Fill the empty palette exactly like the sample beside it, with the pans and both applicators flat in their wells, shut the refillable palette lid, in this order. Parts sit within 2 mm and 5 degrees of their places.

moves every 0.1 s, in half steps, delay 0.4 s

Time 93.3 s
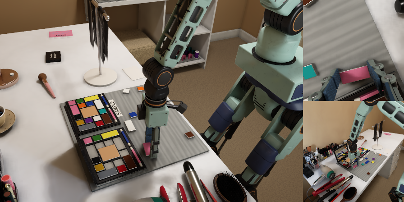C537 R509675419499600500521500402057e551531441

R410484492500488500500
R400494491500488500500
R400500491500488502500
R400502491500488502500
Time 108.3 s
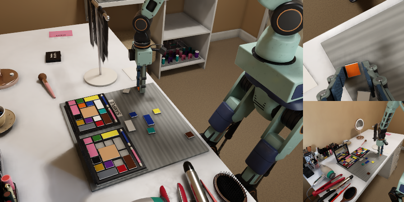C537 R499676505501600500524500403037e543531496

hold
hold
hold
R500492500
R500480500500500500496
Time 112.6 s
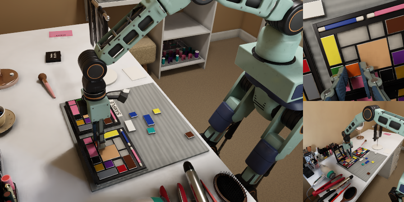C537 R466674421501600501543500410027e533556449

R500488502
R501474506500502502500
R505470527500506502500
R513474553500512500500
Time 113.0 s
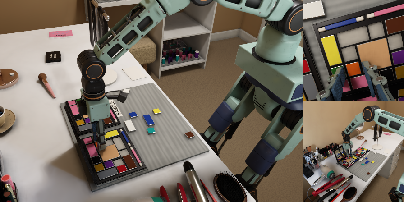C537 R466673421502600501543500410037e533556449

R518482584500516498500
R523490603500520500500
R525498612500522500500
R525500614500522500500
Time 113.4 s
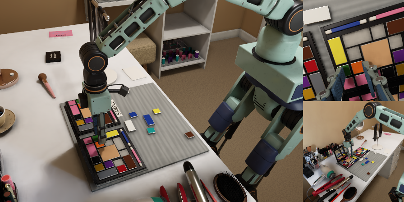C537 R468668427501600501538500408037e535548452

R523502616500522498500
R523502614500522498500
R525502614500524500500
R525502612500522500500
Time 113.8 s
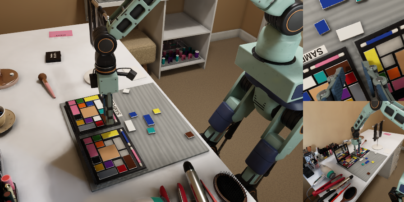C537 R473667451500600500523500403037e537538464

R525502614502522500500
R524504610500522498500
R521504591500520498500
R514506569502516500500
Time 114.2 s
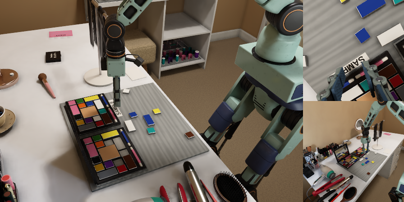C537 R478667476500600500506500400037e539533476

R509508544502512500500
R506510525500508500500
R502508511500504500500
hold
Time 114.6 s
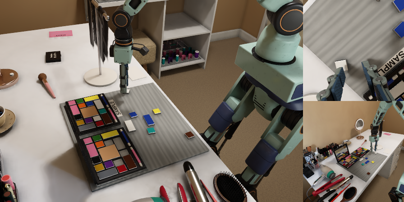C537 R483668496501600500491500400037e540532486

R500500500
hold
R500502500
R500514500
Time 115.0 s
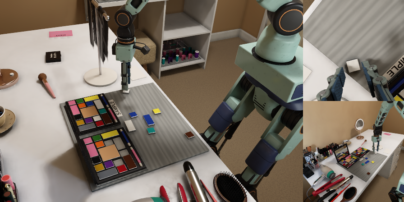C537 R484670500500600500487500401037e539533488

R500524500
R500526500
R500520500
R500514500
R500510500
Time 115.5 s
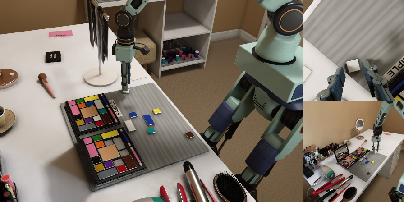C537 R484672500501600500487500401037e538535488

hold
hold
hold
R500500500500500500486
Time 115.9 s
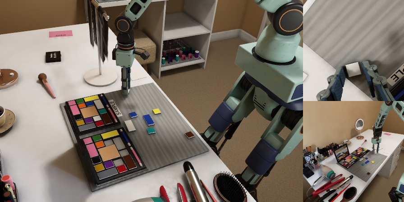C537 R484676500501600500487500401037e537537488

hold
hold
hold
hold
hold
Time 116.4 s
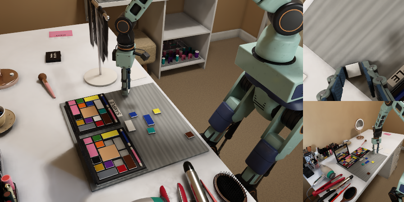C537 R484676500501600500487500401034e537537488

R500492500500500500496
R500478500
R500468486500498500500
R501464462500492498500
R500470431500488498500
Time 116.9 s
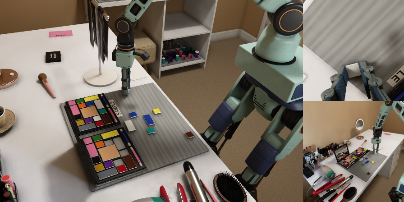C537 R484675500500600500487500401026e537537488

R501480401500484500500
R500490382500482500500
R501498378500480500500
R499500380500480500500
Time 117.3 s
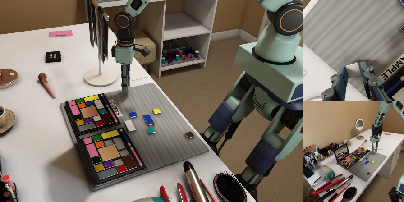C537 R484668492501600500492500400026e540532483

R499500378500482500500
R501502380498482500500
R501502380498480500500
R501500380500480500500
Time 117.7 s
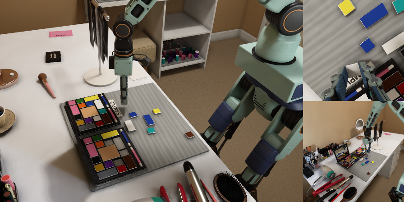C537 R484667465501600501507501400026e541531469

R499500376500480502500
R501502378498482502500
R501502378498482500500
R500504392500482500500
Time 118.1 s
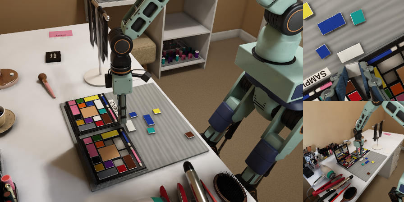C537 R483667439501600501521500402026e541534456

R499508413500484502500
R500510441498486502500
R500514465498490500500
R501512484
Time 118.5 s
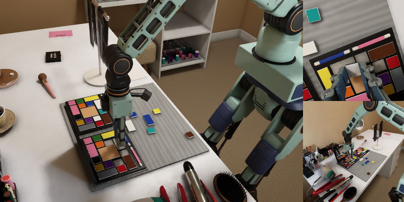C537 R483668413501600501535501406026e542541443

hold
hold
hold
hold
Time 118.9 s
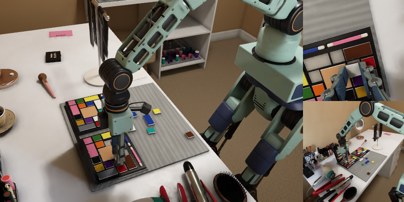C537 R483670403501600501542500409026e542546438

R500508500
R500514502500500502500
R500514502
R500510500
R500508500
